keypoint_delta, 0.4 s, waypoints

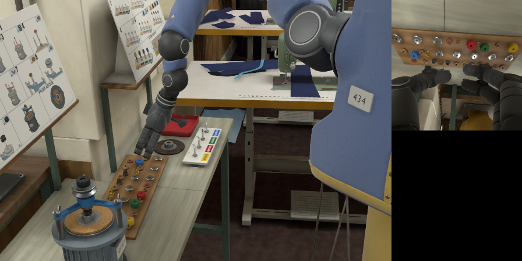R -190 773 1452, -42 91 7, -15 1 -99, 18, tips 0 -21 159, 15 20 160, -15 20 160. Base. Camera 936, -2 44 90, 100 4 0

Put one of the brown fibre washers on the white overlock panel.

R434528444557512512531512531t500501500i500500500m500500500 B500500500
